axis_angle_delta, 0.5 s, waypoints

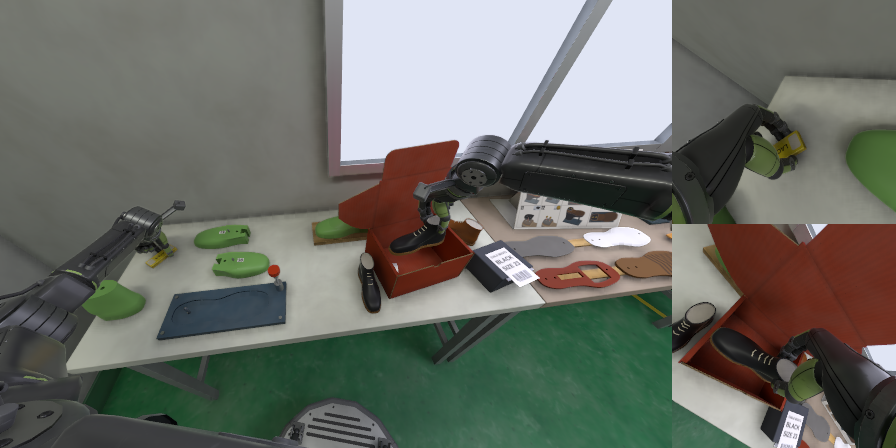R 534 -179 210, -11 -27 -96, 89 40 -21, 27, tips 15 25 124, 23 68 125, 7 66 125, -10 43 56, -22 42 51. L 491 644 16, 0 -1 -100, -35 -94 1, 31, tips 15 -24 124, 24 -70 125, 6 -70 125, -10 -40 66, -21 -39 59. Base. Camera 104 13 608, 70 10 -70, 14 -99 0

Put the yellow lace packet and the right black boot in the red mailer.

right position: 0.0 0.0 0.1; rotation: 0.95 0.27 0.15 0.1; gripper: 1.2; thumb: 0.3 2.5 -0.8; index: -0.1 -1.3 -0.4; middle: -0.1 -1.3 -0.5; ring: 0.0 0.0 0.0; little: 0.0 0.0 0.0
left position: 1.1 -3.7 6.8; rotation: 0.00 -0.02 -1.00 3.4; gripper: 1.5; thumb: 0.1 -1.4 -0.4; index: -0.1 0.6 -0.2; middle: 0.0 0.7 -0.2; ring: 0.0 0.0 -0.5; little: 0.1 0.0 -0.5
base: 0.0 0.0 0.0
